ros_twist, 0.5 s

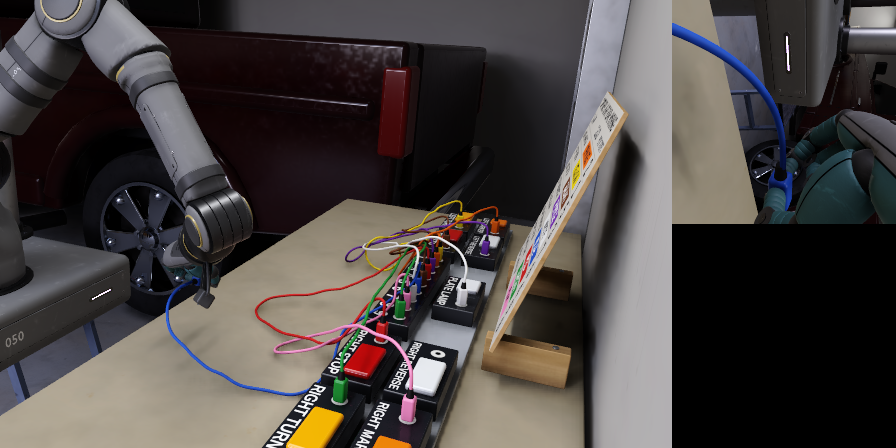R 318 162 79, 1 68 -73, -100 5 4, 4, tips 15 27 90, 16 49 92, 5 38 52. Base. Camera 773 -548 432, -32 90 -29, 94 35 6

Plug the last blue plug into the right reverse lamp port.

twist: {linear: {x: 0.128, y: -0.003, z: 0.110}, angular: {x: -0.38, y: 0.57, z: -1.12}}
gripper: {position: 0.000}
thumb: {thumb_x: 0.002, thumb_y: 0.012, thumb_z: -0.008}
index: {index_x: 0.003, index_y: -0.010, index_z: -0.008}
middle: {middle_x: 0.000, middle_y: 0.000, middle_z: 0.000}
cmd_vel: {linear: {x: 0.000, y: 0.000}, angular: {z: 0.000}}
